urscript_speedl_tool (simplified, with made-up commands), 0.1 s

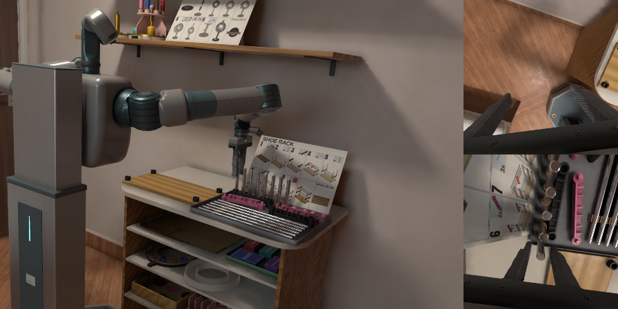R 69 491 1826, 0 100 0, -55 -1 -84, 40. L -704 342 2000, 0 100 0, 99 0 -13, 128. Base. Camera 602, 2 22 98, 100 -8 0

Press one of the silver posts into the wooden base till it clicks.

right: speedl(in_tool([0.000, 0.000, 0.000, 0.00, 0.00, 0.00]), a=5)
right: rq_move(176)
left: speedl(in_tool([0.000, 0.000, 0.000, 0.00, 0.00, 0.00]), a=5)
left: rq_move(0)
set_base([0.000, 0.000, 0.00])
